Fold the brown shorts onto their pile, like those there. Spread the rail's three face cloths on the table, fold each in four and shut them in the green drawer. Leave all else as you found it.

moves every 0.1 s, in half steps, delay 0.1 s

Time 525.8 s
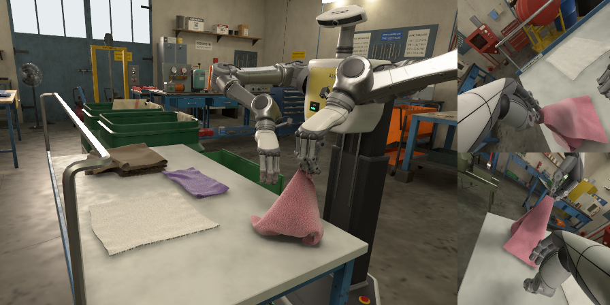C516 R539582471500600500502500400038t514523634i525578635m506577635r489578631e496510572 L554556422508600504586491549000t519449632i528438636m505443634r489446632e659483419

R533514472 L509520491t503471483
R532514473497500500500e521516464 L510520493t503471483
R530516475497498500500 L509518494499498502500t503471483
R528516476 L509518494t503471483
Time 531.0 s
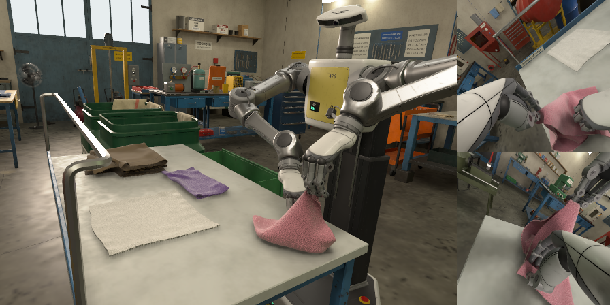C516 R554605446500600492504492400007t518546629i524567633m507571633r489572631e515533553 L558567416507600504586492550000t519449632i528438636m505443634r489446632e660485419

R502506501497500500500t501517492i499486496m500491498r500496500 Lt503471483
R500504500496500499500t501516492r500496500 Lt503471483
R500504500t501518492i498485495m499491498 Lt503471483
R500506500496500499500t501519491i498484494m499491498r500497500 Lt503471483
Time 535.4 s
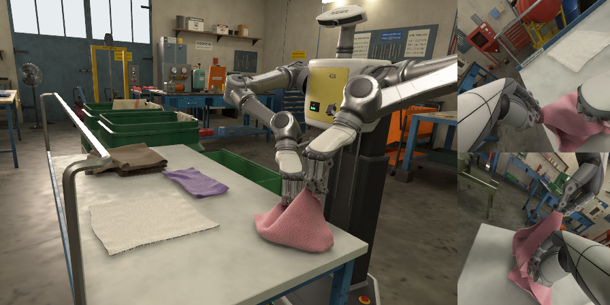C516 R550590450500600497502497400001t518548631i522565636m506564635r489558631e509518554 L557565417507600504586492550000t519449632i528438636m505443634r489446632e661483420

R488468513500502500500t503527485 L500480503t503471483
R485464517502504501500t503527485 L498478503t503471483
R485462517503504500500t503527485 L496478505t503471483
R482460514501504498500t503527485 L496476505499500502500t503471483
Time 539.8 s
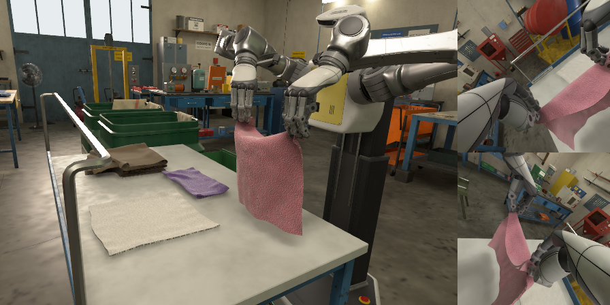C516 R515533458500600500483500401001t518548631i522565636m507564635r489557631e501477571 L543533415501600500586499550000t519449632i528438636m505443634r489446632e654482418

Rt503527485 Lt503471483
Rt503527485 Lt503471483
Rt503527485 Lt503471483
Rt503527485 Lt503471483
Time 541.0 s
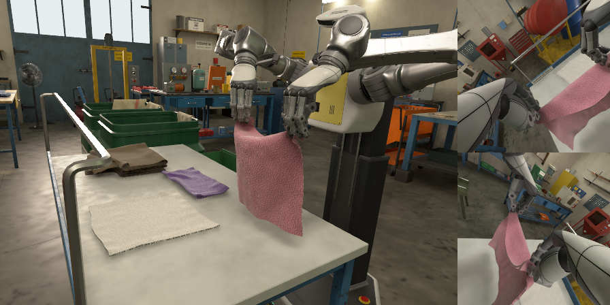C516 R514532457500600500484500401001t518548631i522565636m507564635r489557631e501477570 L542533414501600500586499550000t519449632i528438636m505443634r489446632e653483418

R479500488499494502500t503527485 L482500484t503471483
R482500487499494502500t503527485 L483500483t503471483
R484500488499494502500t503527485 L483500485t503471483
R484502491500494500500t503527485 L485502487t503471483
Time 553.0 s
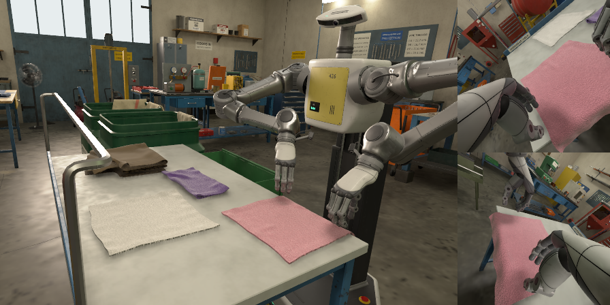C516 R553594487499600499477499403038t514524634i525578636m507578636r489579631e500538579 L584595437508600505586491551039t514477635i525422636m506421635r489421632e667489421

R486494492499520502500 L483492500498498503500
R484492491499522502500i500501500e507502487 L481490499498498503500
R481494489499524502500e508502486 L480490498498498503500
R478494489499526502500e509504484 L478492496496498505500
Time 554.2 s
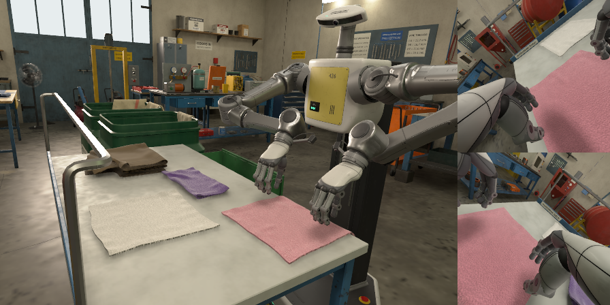C516 R540592479498600498430498429043t514521634i525580636m507581636r489580631e506542570 L570592433500600500583500555042t514478634i525420636m506420635r489420632e662498418

R486500492499522502500 L487498498
R490500493499520502500 L490500497498498503500
R491500496499516502500 L491500499
R496498499499510502500 L494498501499498502500
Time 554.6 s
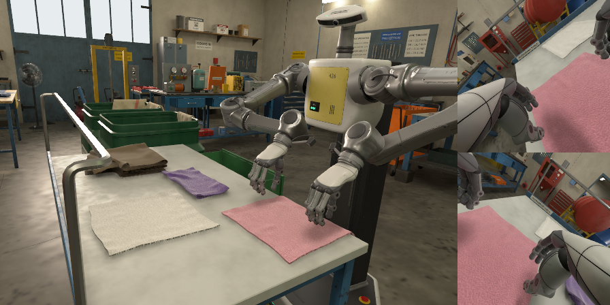C516 R537593477498600498420497440043t514521634i525580636m507581636r489580631e508544568 L567592432498600499583502556042t514478634i525420636m506420635r489420632e661500417

R499498502
hold
L502498504
hold
hold
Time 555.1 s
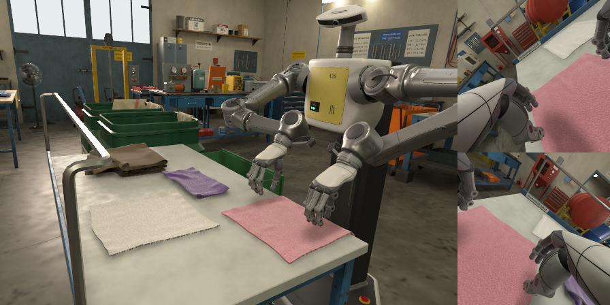C516 R536593477497600498418496443043t514521634i525580636m507581636r489580631e509544567 L566592432497600498582503557042t514478634i525420636m506420635r489420632e661501417

R499498504 L499498504
R497498508 L495498506 B500501501
R493498513500502500500e494496505 L492498511500502500500 B500503503
R491498516e490494510 L489498515 B500505505
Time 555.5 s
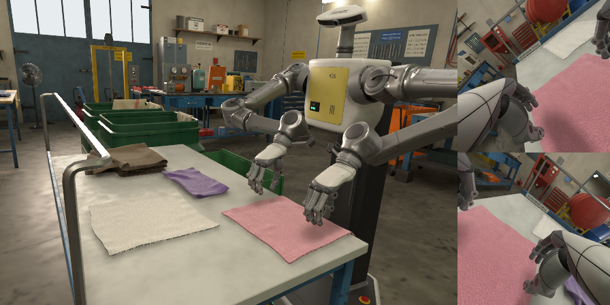C516 R536593477497600498418496443043t514521634i525580636m507581636r489580631e509544568 L566593432497600498582503557042t514478634i525420636m506420635r489420632e661502417

R490498520500502500500 L485498517500502500500 B500507506
R485498527500502500500 L481498523500504500500 B500509507
R482498531500504500500 L477498528 B500510508
R479498534500504500500 L474498531499504502500 B499511509
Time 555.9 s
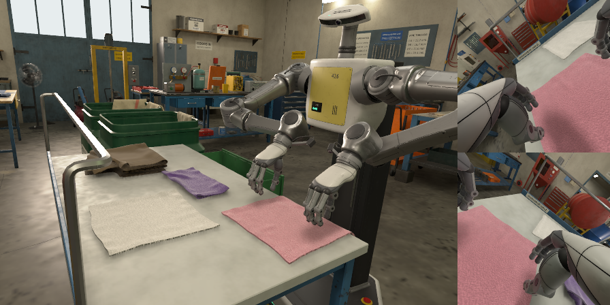C516 R536593477497600498418496443043t514521634i525580636m507581636r489580631e507544566 L566593432498600499582503557042t514478634i525420636m506420635r489420632e662507413

R477498537500504500500 L470498533499504502500e466532492 B499512511
R475498542500504500500 L468498538500504500500 B500514512
R474500543500506500500e479496537 L464498540500506500500 B500515513
R469500545501506498500 L463500540500506500500 B499515513
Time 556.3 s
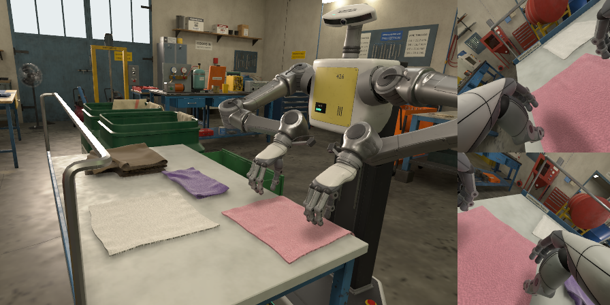C516 R536593477497600497418496443043t514521634i525580636m507581636r489580631e506545565 L566593432497600498582503557042t514478634i525420636m506420635r489420632e663514407

R469498547502506501500 L461498541500506500500 B499516514
R471498551502506501500 L462496546500506500500 B500517514
R470498551500506500500 L460496547499506502500 B500517515
R467500551500506500500e478496550 L458498546499506502500 B499517515
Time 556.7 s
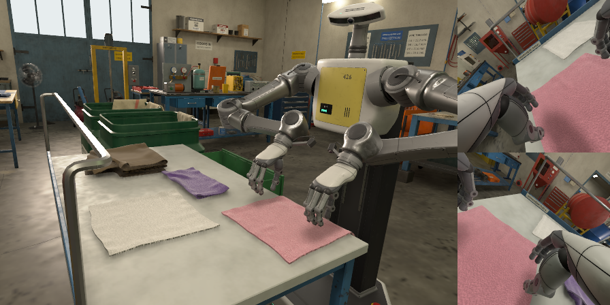C516 R536592476497600498418496443043t514521634i525580636m507581636r489580631e505545564 L566593432497600498582503557042t514478634i525420636m506420635r489420632e663523402

R466500553500506500500e477490550 L457498545500506500500 B499517515
R469498552500506500500e480494552 L460498544500506500500 B499517514
R471498549501506499500 L462498544500506500500 B499516514
R470498549503506500500 L462498543 B500516514
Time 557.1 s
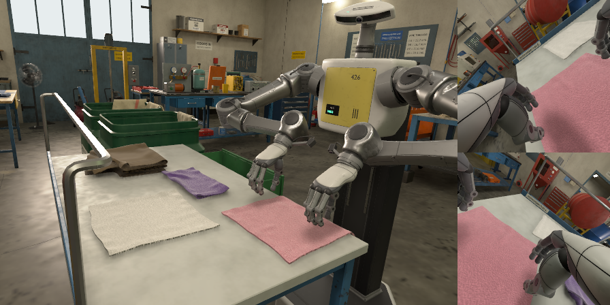C516 R536593477498600498418497443043t514521634i525580636m507581636r489580631e504544563 L567593432497600498582503557042t514478634i525420636m506420635r489420632e662532397

R471498544501504501500 L464498540500504500500e443526504 B500516514
R472498543500504500500 L463498537500506500500e446520503 B500515513
R476500541500504500500 L467498535500506500500e450518504 B499513512
R478498538500504500500 L471498534 B499512510
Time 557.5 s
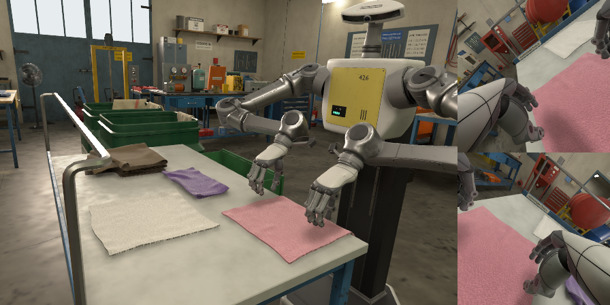C516 R536593476497600498418497443043t514521634i525580636m507581636r489580631e504544562 L567593431497600499582503557042t514478634i525420636m506420635r489420632e660537393

R478498535500504500500 L474496533499504501500 B499511509
R482498531500504500500 L477496528 B500510508
R485500525e494492522 L481498521500504500500 B500508507
R488500519500502500500e494490517 L484500518 B500507506
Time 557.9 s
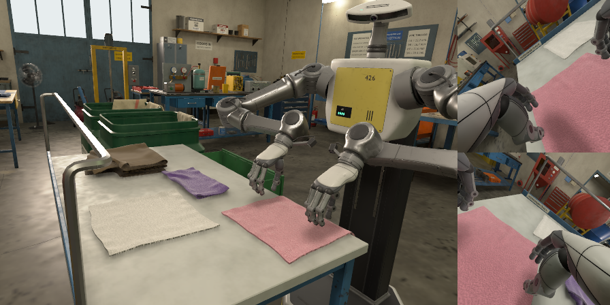C516 R536593476497600498418497443043t514521634i525580636m507581636r489580631e504543562 L567592431497600498582503557042t514478634i525420636m506420635r489420632e659540391

R492498515500502500500 L489498515 B500505505
R495498513 L494498511 B500503503
hold
L498498504
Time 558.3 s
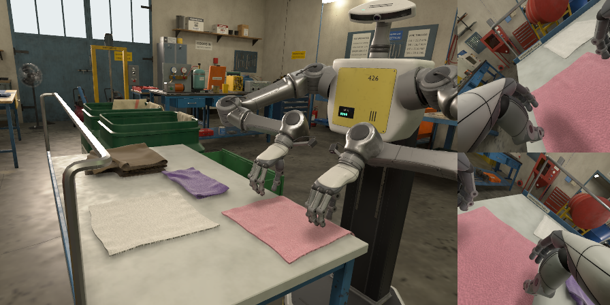C516 R537593476497600498418497443043t514521634i525580636m507581636r489580631e504542562 L567593431497600498582503558042t514478634i525420636m506420635r489420632e659541391

hold
hold
hold
R500504503 L501504504
R500512506 L501512504
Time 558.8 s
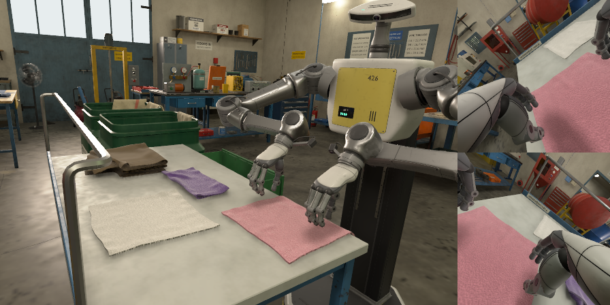C516 R536593476497600498418497443043t514521634i525580636m507581636r489580631e504542562 L567593431497600498582503558042t514478634i525420636m506420635r489420632e659542391

R497520508 L500520506
R497524508 L500524508
R497528508 L500528508
R497530508 L501530507
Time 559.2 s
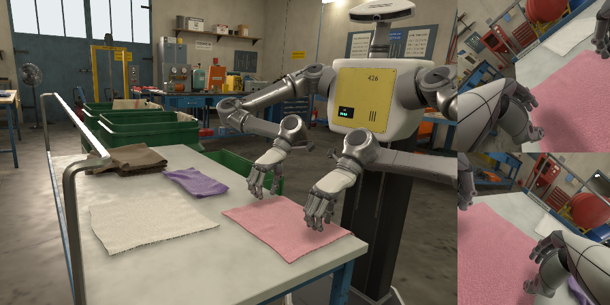C516 R536598477497600498418497443043t514521634i525580636m507581636r489580631e505545564 L567598432497600498582503557042t514478634i525420636m506420635r489420632e659545393

R495528510 L501528507
R495526510 L500526508
R497522508e501504507 L501522507
R500516506 L501516504
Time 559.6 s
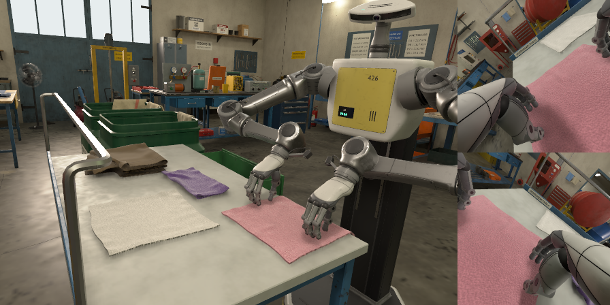C516 R535604479497600498418497443043t514521634i525580636m507581636r489580631e506547567 L567604434497600498582503558042t514478634i525420636m506420635r489420632e659549394

R500508503 L500508503
R500502503
hold
hold
hold
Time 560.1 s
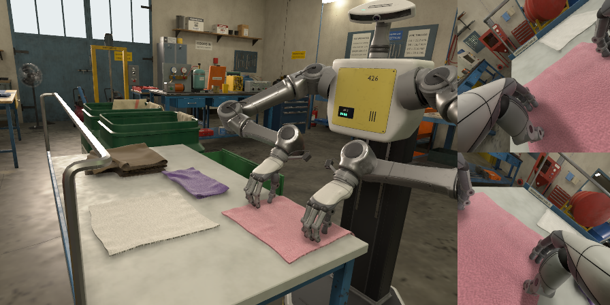C516 R534605479497600498418497443043t514521634i525580636m507581636r489580631e506548567 L567605434497600498582503558042t514478634i525420636m506420635r489420632e659550395

hold
hold
R503498500
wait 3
R501500501
R500504500 L501502501
R501506501 L501504501
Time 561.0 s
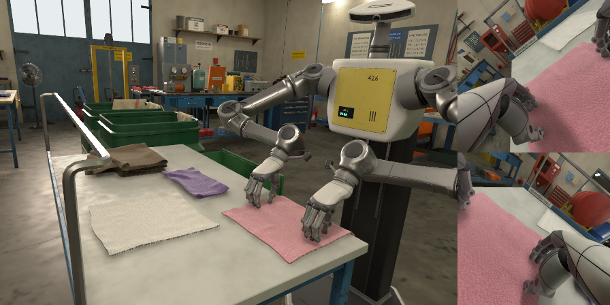C516 R535605479497600498418497443043t514521634i525580636m507581636r489580631e506548567 L567605434497600498582503558042t514478634i525420636m506420635r489420632e659550395

R501506501 L501506501
R501508501 L501506501
R501508501 L501506501
L501508501
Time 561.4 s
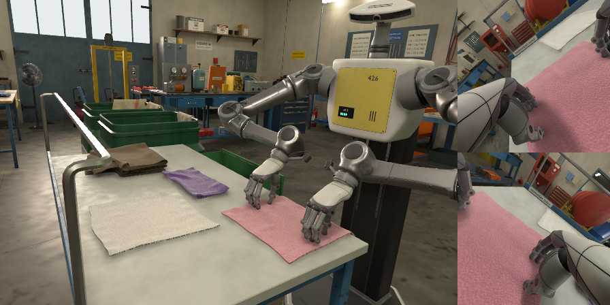C516 R535606479497600498418497443043t514521634i525580636m507581636r489580631e506548567 L567606434497600498582503558042t514478634i525420636m506420635r489420632e660551395

Rm500499500
R501506501t500501500i500499500r500497500 Lt500498500i500502500r500503500
R503506503499500501500t501509499i499495499m500497499r500494500 L503506503499500501500t501493499i500504499m500502500r500506500
R504506504t502520496i499488498m500494499 L505506506t501483497i499509498m500504499
R505506506t503532490i498482495m500490497 L507506505t503472493i499515497m500508498
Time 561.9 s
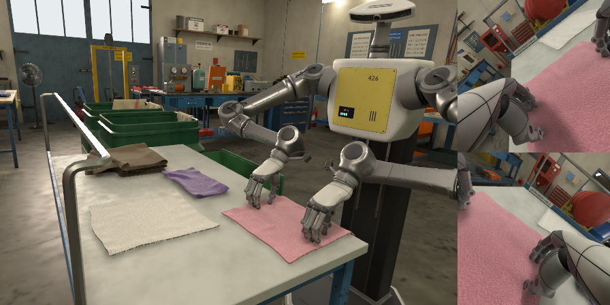C516 R535606479497600498418497443038t514524634i525578635m507579635r489576631e506549567 L567606434497600498582504557038t514476634i525422635m506421635r489424632e660551395

R504506504500500503500t503534487i499481494m500489497r500497500 L505506503499500501500t503466488i498519495m500511497r500502500
R507502505498500504500t501522491i499486496m500490498r500495500 L505504503t502474489i499516495m500510497r500504500
R507502505t500514495i499488497m500493499r500494500 L507502505498500504500t500484493i499513496m500508498r500505500
R508504506499500501500t500512495i499489497r500495500 L508504506t500488495i499512497m500506499r500505500
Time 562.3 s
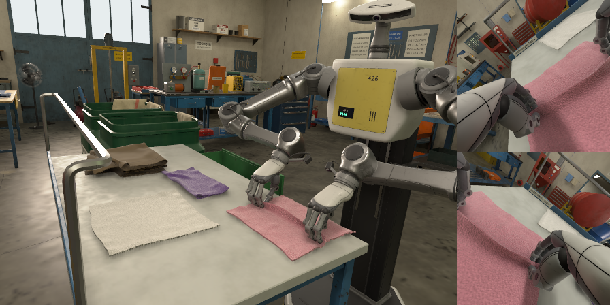C516 R535607479496600497418495443003t519548628i524566632m507569633r489573631e507549567 L567607434496600497582505557004t519452628i524433633m506429633r489427631e660552396

R505506506499500501500t500515494i499486496m499493499r500495500 L507504505499500501500t500485494i499514496m500507499r500504500
R505506506499500501500t500512495i499488497r500496500 L505506506499500501500t500486494m500507499r500504500
R505506506499500501500t501517492i498484495m500492498 L505508506499500501500t501482492i498517494m500508498r500504500
R508506506498500504500t501517493m500492498r500497500 L508508506499500501500t501483492m500508498
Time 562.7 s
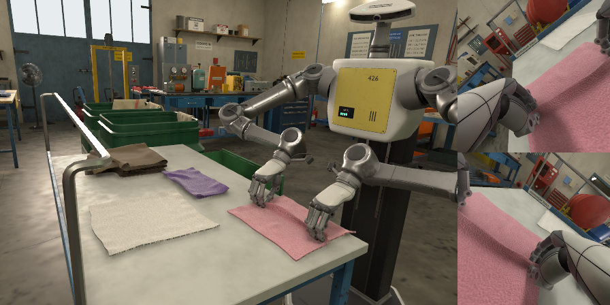C516 R536607480494600495418492443002t519548629i524565634m506567634r489566632e508551568 L568607435493600496582508557002t519451629i524433634m507432634r489433632e662553396

R508506506498500504500t501520491i498483494m500491498 L508508506497500503500t501481491i498518494m499509498
R507508505497500503500t501521490i499482493m500491497r500498500 L508508506497500503500t501480490i499519493m499509497r500502500
R505508506499500501500t502522489i499481493m500489496r500498500 L507508505497500503500t501480490i499520493m499509497
R505508506500500503500t502522489i498480492r500498500 L507508505t502479490m500510497r500502500
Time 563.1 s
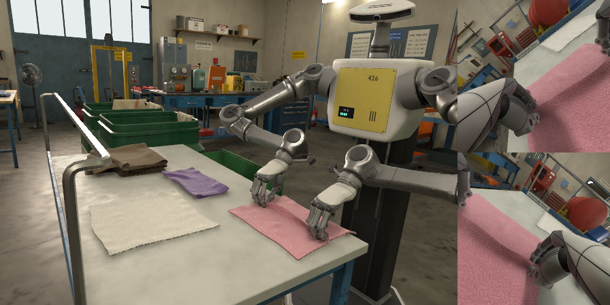C516 R537607480491599493419488443001t519548630i524565634m506567634r489563632e508552568 L569607436491599493581512557001t519451629i525433635m506433634r489436632e663555397

R505508506t502522489 L505508503500500500500t502479490
Rt502522489m499488496r500498500 L505510503t502479489i497520492r500502500
Rt502522489 Lt502478489i496521492m500511496r500502500
Rt502523488 L504508502t502478489m500512496
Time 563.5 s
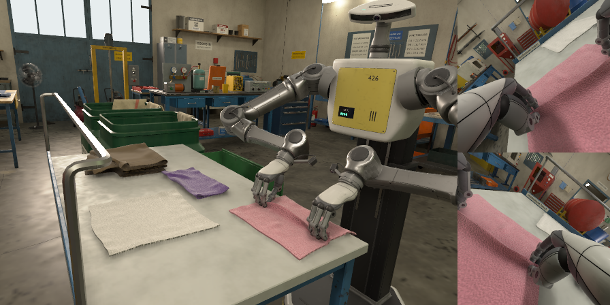C516 R538607481489599493419487443001t519548630i523565635m506566635r489561632e509553568 L569607436489599492581513557001t519450630i525434635m506433635r489437632e664555397

Rt502523488i498479492 Lt502478489
Rt502523488 Lt502477488i498522491r500502499
Rt502523488 Lt502477488i499523491
Rt502524488m500488496r500499500 Lt502477488
Rt502524487i499479491 Lt502477488m499512496
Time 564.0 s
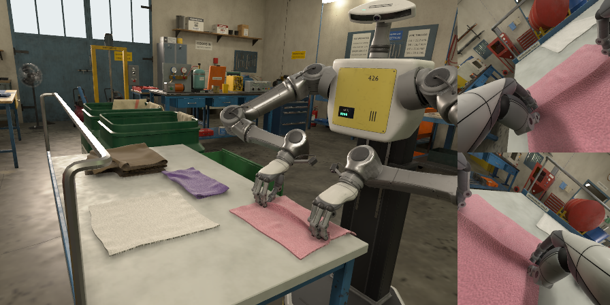C516 R538607480489599493419487443001t519548630i523564635m506565635r489560632e509553568 L570607436489599493581513557000t519451630i526434635m507434635r489439631e664555397

Rt502524487 Lt502476487r500502500
Rt502524487m500488495r500499500 Lt502476487
Rt502524487 Lt502476487
R500506503t502524487 L503506500t502475487
R499502501502502496500t502524487 L500502500502502496500t502475487
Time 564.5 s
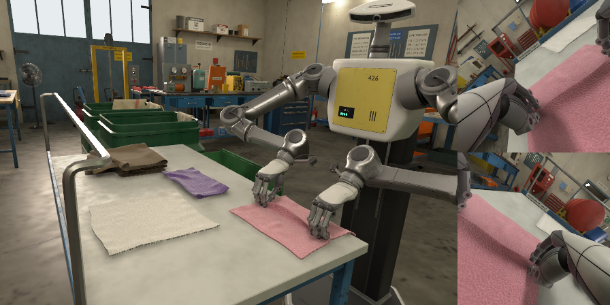C516 R538607481489599493419487443000t519548630i524564635m506565635r489559632e509553568 L569607436489599493581513557000t519451630i528436635m506434635r489440631e664555397

R497496500503502495500t502524487 L499494499503502495500t502475487m500513495
R497488500505500493500t502525487i498479491 L497488497505500493500t502475487
R493480498505500493500t502525487 L495482497505500493500t502475486
R492476497503500495500t502525487 L492476497503500495500t503474486i493521491r500501500
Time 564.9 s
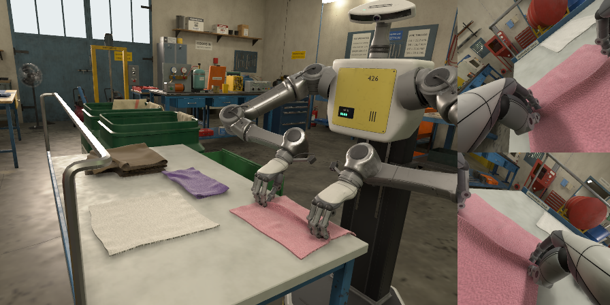C516 R537605480493600495418491443000t519548630i526564635m506565635r489559632e507551568 L569605435493600495582508557000t519451631i528436635m507435636r489441631e662553396

R492476497503500495500t502525487m500488495r500499500 L490474495503500495500t503474486
R492476497505500493500t502525487 L489474494505500493500t503474486i494522491
R490476495505500493500t502525487 L488476492505500493500t503475487
R489476494505500493500t502525487e488470495 L486476494505500493500t503474486
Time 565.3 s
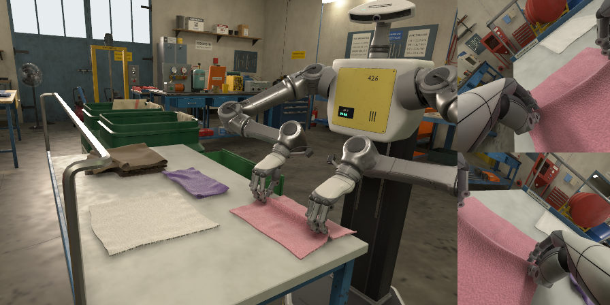C516 R535600479498600498418497443000t518548631i527563635m507565635r489558632e506547567 L567600434498600498582503557000t519451631i525435636m507436635r489442631e659548394

R488478495503500495500t502525487 L488480495505500493500t503474486i496524490m499511495r500501500
R488480495503500495500t503526487 L489480494504500496500t503474486m499512495
R490484495503500495500t503526487m499487495 L490484495503500497500t503474486
R492488497503500497500t503526486i495479491 L493486495502500496500t503474486
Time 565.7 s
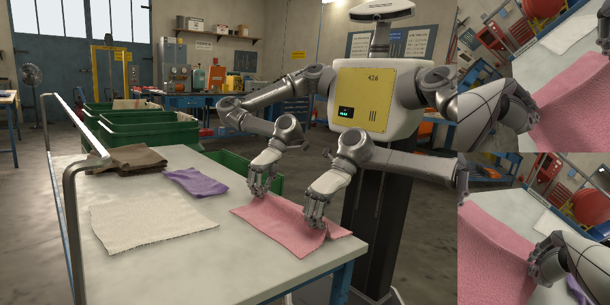C516 R533596478502600501418502443000t519549631i527563635m507565636r489558632e504542567 L564596433501600502582498557000t519451631i520434636m506439635r489442631e656545393

R494492500503500497500t503526486r500499500 L495492497502500496500t503474486
R497496500t503526486 Lt503474486e492490497
Rt503527486m499486494r500498500 L501498501t503474486
Rt503527486i492480492 Lt503474486
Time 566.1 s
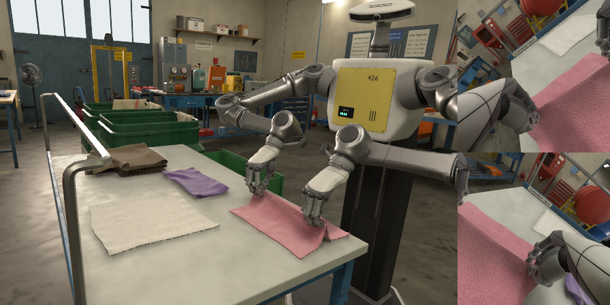C516 R532595477504600503418505443000t518548631i530562635m507564636r489557632e503541566 L563595432504600503582496557000t519451631i519434636m506439635r489443631e654543392

Rt503527486 Lt503474486
R500494503t503527485 L500496500t503474486
R500490503t503528485i493478490m500486494r500499500 L500490500t503474486
R499484501t503528485 L500484500500500497500t503474486
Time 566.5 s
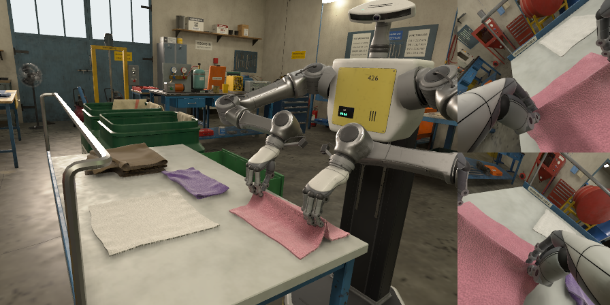C516 R532595477504600502418504443000t518548631i528562636m506563636r489556632e503540566 L563595432503600503582496557000t519451631i519434636m506439635r489443631e654542392

R499480501501500499500t503528485 L500480500t503474486
R499478501t503529485 L500478500501500499500t503474486
R500476503503500497500t503529485 L500476500503500497500t503474486
R499472501502500496500t503529484 L499470499502500496500t503474486
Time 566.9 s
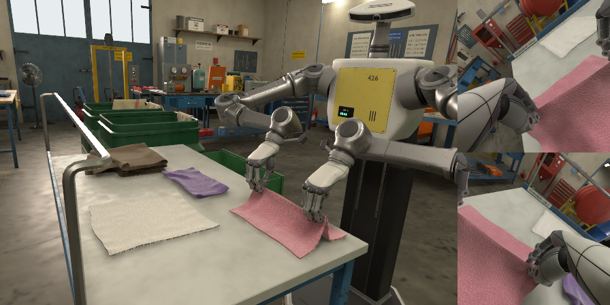C516 R531591477504600503418505443000t518548632i528562636m507563636r489555632e503539566 L563591432505600503582494557000t519451631i519434636m506439635r489443631e653541391

R497468500502500496500t503529484i493477490m499486493r500499500 L497468500502500496500t503474486
R496466501t503529484e492470494 L497468500502500496500t503474486
R497466500503500497500t503529484m499485493e490470495 L496466498502500496500t503474486
R497466500504500496500t503529484i489482492 L497464497502500496500t503474486
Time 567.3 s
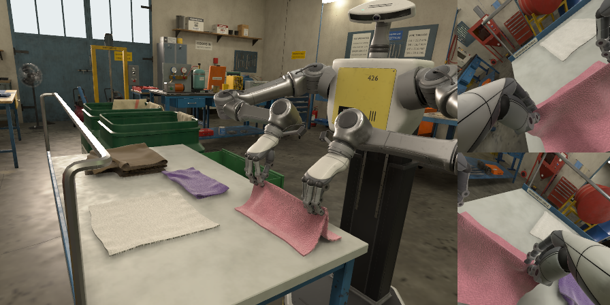C516 R531585477507600505418508443000t518549632i532558635m507563636r489554632e501533565 L562585432508600505582491556000t519451631i519434636m506439635r489443631e651535390

R496466501503500495500t503529484 L497464497502500496500t503474486
R496466501502500496500t503529484 L497466497502500496500t503474486
R496466501503500497500t503529484i491479490 L497466497503500495500t503474486e489470494
R496468501503500497500t503529484i492478490 L497468497t503474486e489470494
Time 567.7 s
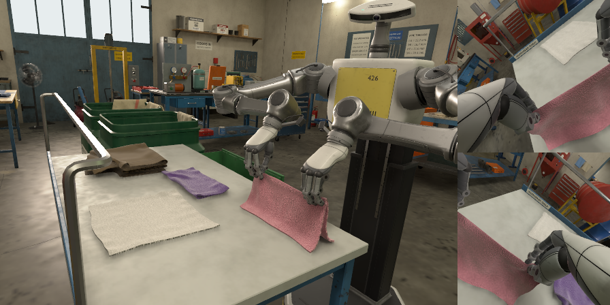C516 R530579476510599506418512444000t518549632i529561636m507563636r489554632e500529564 L561579431510599506582488556000t519451631i519434636m506439635r489443631e649532389

R496470501502500496500t503529484r500499500 L496470496503500497500t503473486
R496474501502500496500t503529484 L497472497503500497500t503473486
R496476501503500497500t503529484i495476489 L497474497502500496500t503473486
R496480501t503529484 L499480499t503473485
